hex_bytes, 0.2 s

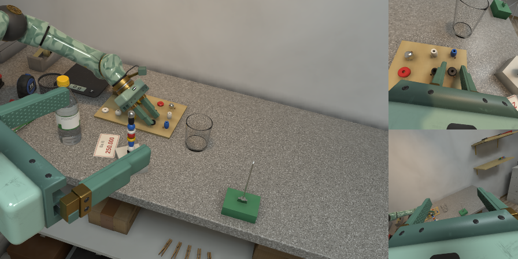R -72 252 290, 63 7 77, 77 3 -63, 110. L -53 768 953, 70 64 -30, -39 0 -92, 33. Base. Camera 1699, 7 64 76, 99 -11 0

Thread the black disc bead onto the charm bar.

8008008008008008000007C67FC835800800800B43800800800
